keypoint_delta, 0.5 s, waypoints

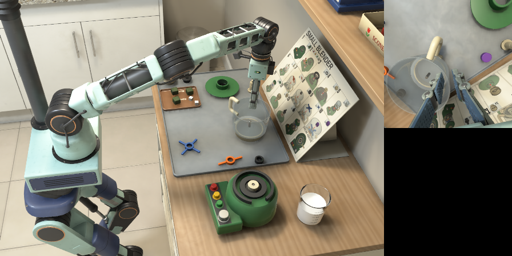R 226 977 1146, -2 100 -6, 23 6 97, 22. Base. Camera 1080, 0 70 72, 100 0 0

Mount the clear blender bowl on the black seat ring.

R500500500505501521495498478 B500500500
